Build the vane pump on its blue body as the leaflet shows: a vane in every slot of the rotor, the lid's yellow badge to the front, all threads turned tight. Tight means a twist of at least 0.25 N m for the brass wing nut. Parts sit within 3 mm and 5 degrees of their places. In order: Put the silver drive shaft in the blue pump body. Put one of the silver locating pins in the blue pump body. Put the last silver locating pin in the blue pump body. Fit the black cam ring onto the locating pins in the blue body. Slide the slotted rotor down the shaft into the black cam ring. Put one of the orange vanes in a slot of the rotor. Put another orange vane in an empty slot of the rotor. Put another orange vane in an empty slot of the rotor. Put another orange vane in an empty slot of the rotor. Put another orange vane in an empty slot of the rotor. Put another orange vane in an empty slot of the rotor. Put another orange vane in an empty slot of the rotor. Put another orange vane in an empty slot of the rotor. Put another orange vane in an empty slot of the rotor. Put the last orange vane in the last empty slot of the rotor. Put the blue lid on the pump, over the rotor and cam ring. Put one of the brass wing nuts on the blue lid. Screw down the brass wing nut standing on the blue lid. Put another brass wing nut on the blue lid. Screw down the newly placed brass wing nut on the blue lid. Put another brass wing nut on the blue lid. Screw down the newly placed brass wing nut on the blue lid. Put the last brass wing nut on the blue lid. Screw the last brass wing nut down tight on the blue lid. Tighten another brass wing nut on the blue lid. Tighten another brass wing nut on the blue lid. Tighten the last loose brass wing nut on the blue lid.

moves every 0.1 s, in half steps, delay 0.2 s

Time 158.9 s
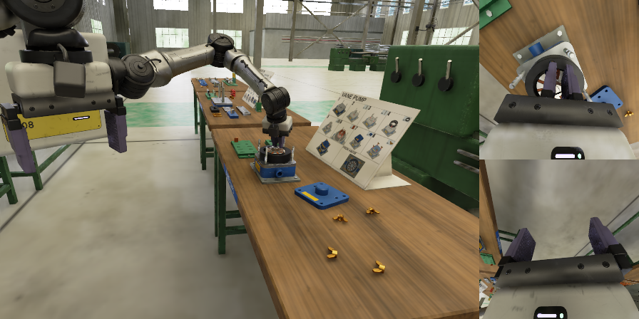C521 R450533338500600500428500430094e374499313 L540583509516594531590499456013e483502549

L499466502
L495472511500504500500
L489490523500510500500
L477500547500518500500
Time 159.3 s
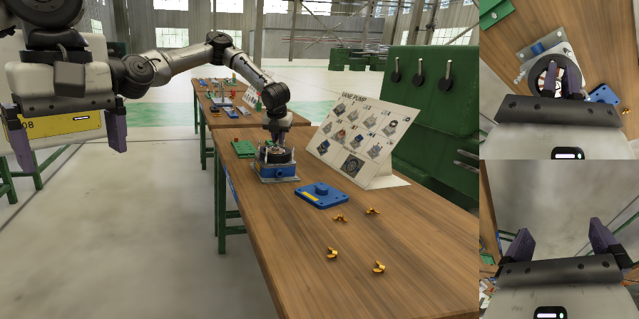C521 R450533338500600500428500430094e374499313 L540578510516594530590498456013e482501549

L467500568499524502500
L456500585499530502500
L452500594500534500500
L450500598500536500500e419452521
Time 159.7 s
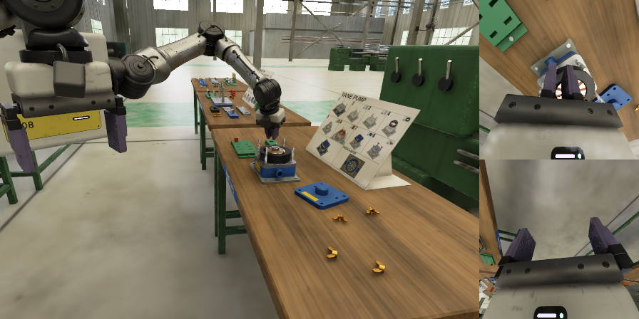C521 R450533338500600500428500430094e374499313 L534578521520594528582499443013e474492552

L450500598500536500500e420462519
L452498599500536500500e424466514
L452498599502536501500
L450500598502536501500
